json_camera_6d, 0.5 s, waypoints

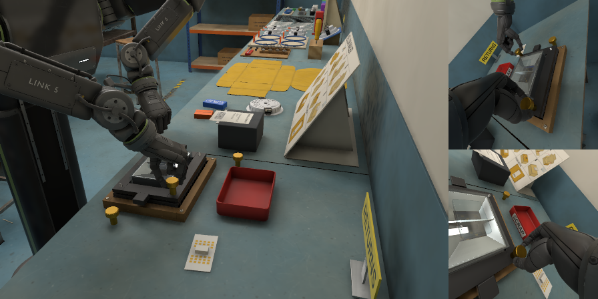R -107 65 720, 0 88 47, 95 -14 28, 11, tips 13 24 104, 13 56 106, 5 38 53, -8 36 47, -18 35 43. L -178 -29 893, 0 88 47, -57 -39 73, 12, tips 11 -21 104, 14 -53 106, 6 -38 53, -8 -35 48, -18 -34 43. Base. Camera 473, -1 -88 -47
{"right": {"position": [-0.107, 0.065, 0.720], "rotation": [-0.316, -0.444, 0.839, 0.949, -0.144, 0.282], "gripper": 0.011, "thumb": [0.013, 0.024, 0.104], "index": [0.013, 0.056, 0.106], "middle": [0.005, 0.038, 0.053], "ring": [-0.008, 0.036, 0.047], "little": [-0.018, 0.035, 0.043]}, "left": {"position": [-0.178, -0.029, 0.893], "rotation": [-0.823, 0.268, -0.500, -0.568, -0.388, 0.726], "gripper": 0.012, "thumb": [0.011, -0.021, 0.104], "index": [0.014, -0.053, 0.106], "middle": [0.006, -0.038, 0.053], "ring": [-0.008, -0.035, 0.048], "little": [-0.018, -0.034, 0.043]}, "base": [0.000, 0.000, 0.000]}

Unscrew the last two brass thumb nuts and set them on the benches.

{"right": {"position": [-0.106, 0.065, 0.719], "rotation": [-0.970, -0.112, 0.215, 0.243, -0.460, 0.854], "gripper": 0.000, "thumb": [0.012, 0.035, 0.100], "index": [0.015, 0.039, 0.100], "middle": [0.005, 0.038, 0.053], "ring": [-0.008, 0.035, 0.048], "little": [-0.018, 0.035, 0.043]}, "left": {"position": [-0.179, -0.028, 0.893], "rotation": [0.038, 0.473, -0.880, -0.999, 0.017, -0.034], "gripper": 0.000, "thumb": [0.016, -0.036, 0.101], "index": [0.015, -0.040, 0.101], "middle": [0.006, -0.038, 0.054], "ring": [-0.009, -0.036, 0.047], "little": [-0.018, -0.035, 0.043]}, "base": [0.000, 0.000, 0.000]}
